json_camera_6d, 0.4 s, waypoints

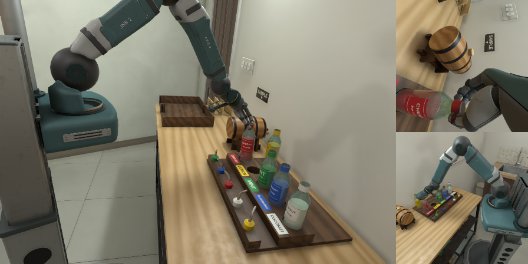R 220 -29 978, 51 85 11, 38 -34 86, 21, tips 15 26 124, 24 62 125, 7 62 125. Base. Camera 540, 8 -92 -39
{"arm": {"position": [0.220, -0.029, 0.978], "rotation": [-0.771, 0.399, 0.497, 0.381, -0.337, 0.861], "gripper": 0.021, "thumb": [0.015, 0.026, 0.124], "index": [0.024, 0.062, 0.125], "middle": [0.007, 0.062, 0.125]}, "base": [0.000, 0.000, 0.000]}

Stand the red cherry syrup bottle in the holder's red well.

{"arm": {"position": [0.223, -0.020, 0.978], "rotation": [-0.787, 0.160, 0.596, 0.540, -0.290, 0.790], "gripper": 0.006, "thumb": [0.015, 0.044, 0.119], "index": [0.022, 0.053, 0.122], "middle": [0.006, 0.053, 0.121]}, "base": [0.000, 0.000, -0.001]}
